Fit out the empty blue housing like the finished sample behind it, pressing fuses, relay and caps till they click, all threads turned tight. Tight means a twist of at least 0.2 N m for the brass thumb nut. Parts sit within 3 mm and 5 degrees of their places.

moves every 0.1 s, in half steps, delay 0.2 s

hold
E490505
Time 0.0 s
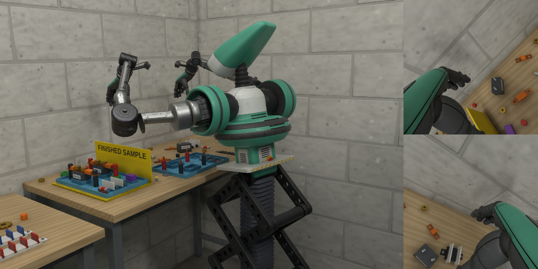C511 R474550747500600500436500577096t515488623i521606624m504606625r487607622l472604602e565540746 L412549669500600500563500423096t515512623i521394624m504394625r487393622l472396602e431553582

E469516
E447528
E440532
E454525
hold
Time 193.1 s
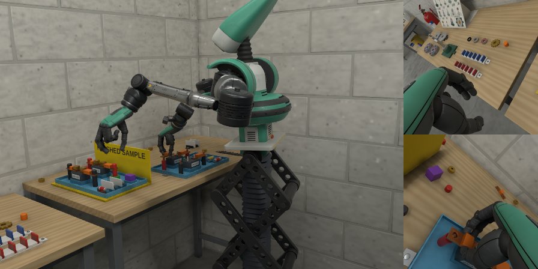C511 R460605663501600500422500562018t515530624i523562625m506563625r490543556l478542551e507540727 L429569545500600500592500538036t515479625i523428626m507428626r490460566l478461559e523535509

R500512500
R500510500
R500510500
hold
hold
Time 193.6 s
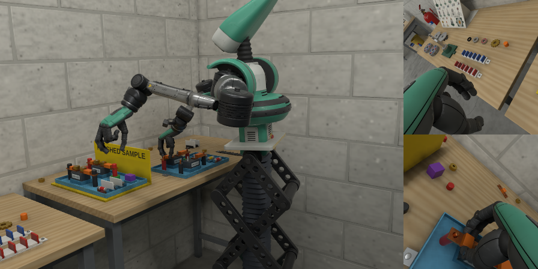C511 R460608663500600500422500562018t515530624i523562625m506563625r490543556l478542551e507542727 L429569545500600500592500538036t515479625i523428626m507428626r490460566l478461559e523535509

Rt502518495m500493497
Rt501509498i499495499m500496499
Rt500500499i500501500m499500500
Rt500499500m500501500
Rt500499500i500502500m500502500
Rt500499500i500502500m500502500
Rt500497500i500503500m500503500
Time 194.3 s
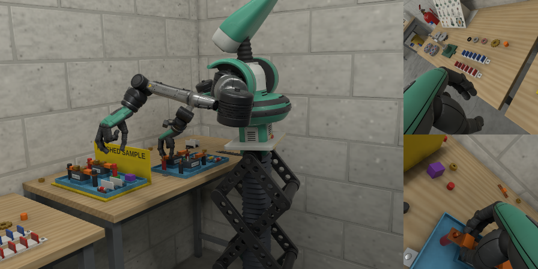C511 R460609663501600500422500562022t514527624i523564625m506564625r490543556l478542551e507542727 L429569545500600500592500538036t515479625i523428626m507428626r490460566l478461559e523535509

Rt500492500i500509500m500509500r500499502l500500502
Rt501488500i500513500m500514500r500498506l501498505
Ri500511500r500498504l501497506
Rr500497504l500499503
Rr500498504l500500502
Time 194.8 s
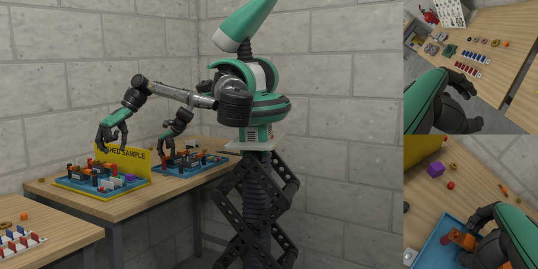C511 R460609663501600500422500562046t515516624i523577625m506578625r490541560l479540555e507542727 L429569545500600500592500538036t515479625i523428626m507428626r490460566l478461559e523535509

Ri500501500l500500502
hold
Rr500501502
Rl500500501
hold
R501496502
R500490500l501499501
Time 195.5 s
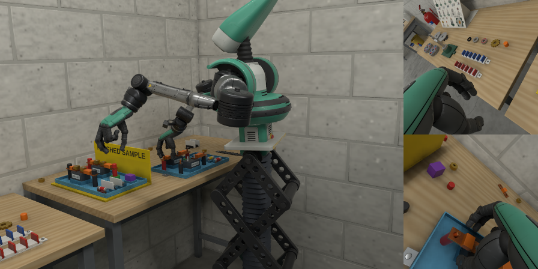C511 R460609663501600500422500562050t515514624i523579625m506579625r490540565l478540559e507542727 L429569545500600500592500538036t515479625i523428626m507428626r490460566l478461559e523535509

R500484500
R500478500
R494472500502502499500
R485468500502504499500
R462474496500508500500
